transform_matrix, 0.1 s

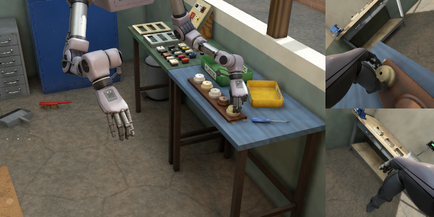R 592 -424 1086, 0 0 -100, 100 0 0, 96, tips 15 -12 123, 26 105 124, 5 106 125, -16 106 122, -40 102 103. L 421 333 808, 0 -1 -100, -87 49 0, 45, tips 15 -17 124, 23 -77 125, 5 -79 125, -12 -41 59, -27 -39 54. Base. Camera 1579 -1010 1820, -68 53 -50, 62 79 0
right matrix: 0.000 1.000 0.000 0.592 1.000 0.000 0.001 -0.424 0.001 0.000 -1.000 1.086; gripper: 0.096; thumb: 0.015 -0.012 0.123; index: 0.026 0.105 0.124; middle: 0.005 0.106 0.125; ring: -0.016 0.106 0.122; little: -0.040 0.102 0.103
left matrix: -0.492 -0.870 -0.004 0.421 -0.870 0.492 -0.007 0.333 0.008 0.000 -1.000 0.808; gripper: 0.045; thumb: 0.015 -0.017 0.124; index: 0.023 -0.077 0.125; middle: 0.005 -0.079 0.125; ring: -0.012 -0.041 0.059; little: -0.027 -0.039 0.054
base: 0.000 0.000 0.000

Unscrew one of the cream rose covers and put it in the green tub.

right matrix: 0.000 1.000 0.000 0.592 1.000 0.000 -0.001 -0.425 -0.001 0.000 -1.000 1.087
left matrix: -0.057 -0.998 0.001 0.421 -0.998 0.057 -0.002 0.331 0.002 -0.001 -1.000 0.807; gripper: 0.030; thumb: 0.019 -0.044 0.117; index: 0.022 -0.065 0.123; middle: 0.005 -0.064 0.121; ring: -0.012 -0.042 0.058; little: -0.027 -0.039 0.053
